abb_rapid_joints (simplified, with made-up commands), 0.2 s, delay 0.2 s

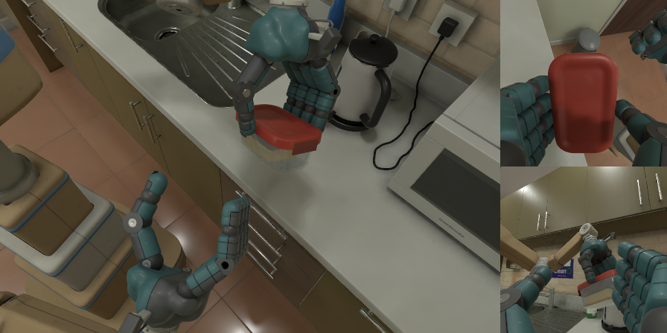R joints 36 -2 46 124 -94 -9, 537 74 312, -14 84 53, 99 17 0, 99, tips 0 -64 180, 43 61 183, 14 61 183, -14 61 183, -43 61 183. L joints 33 45 97 75 -103 86, 564 290 297, 21 -47 -86, -55 -78 29, 92, tips 0 60 179, 43 -58 183, 14 -58 183, -14 -58 183, -43 -58 183. Torso joints 668. Camera 703 -85 757, -24 48 -84, 88 48 2
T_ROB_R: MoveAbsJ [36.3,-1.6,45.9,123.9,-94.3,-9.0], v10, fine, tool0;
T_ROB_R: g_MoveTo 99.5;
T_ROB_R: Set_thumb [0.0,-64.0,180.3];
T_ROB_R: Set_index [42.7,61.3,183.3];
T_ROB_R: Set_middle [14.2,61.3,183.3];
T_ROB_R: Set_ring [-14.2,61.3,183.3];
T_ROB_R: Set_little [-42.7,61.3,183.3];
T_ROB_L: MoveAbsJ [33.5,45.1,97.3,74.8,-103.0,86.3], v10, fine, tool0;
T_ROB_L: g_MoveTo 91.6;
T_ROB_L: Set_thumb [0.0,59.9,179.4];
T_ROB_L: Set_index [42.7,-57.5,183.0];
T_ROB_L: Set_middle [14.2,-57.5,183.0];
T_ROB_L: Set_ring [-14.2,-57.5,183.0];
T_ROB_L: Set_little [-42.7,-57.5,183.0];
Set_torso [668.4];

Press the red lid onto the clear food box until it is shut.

T_ROB_R: MoveAbsJ [35.2,0.1,46.4,125.0,-95.9,-8.6], v40, fine, tool0;
T_ROB_R: g_MoveTo 100.4;
T_ROB_R: Set_thumb [0.0,-64.4,179.7];
T_ROB_R: Set_index [42.7,61.7,183.3];
T_ROB_R: Set_middle [14.2,61.7,183.3];
T_ROB_R: Set_ring [-14.2,61.7,183.3];
T_ROB_R: Set_little [-42.7,61.7,183.3];
T_ROB_L: MoveAbsJ [32.2,40.0,92.0,59.7,-105.1,99.2], v400, fine, tool0;
T_ROB_L: g_MoveTo 76.7;
T_ROB_L: Set_thumb [0.0,36.1,178.1];
T_ROB_L: Set_index [42.7,-47.2,182.7];
T_ROB_L: Set_middle [14.2,-47.2,182.7];
T_ROB_L: Set_ring [-14.2,-47.2,182.7];
T_ROB_L: Set_little [-42.7,-47.2,182.7];
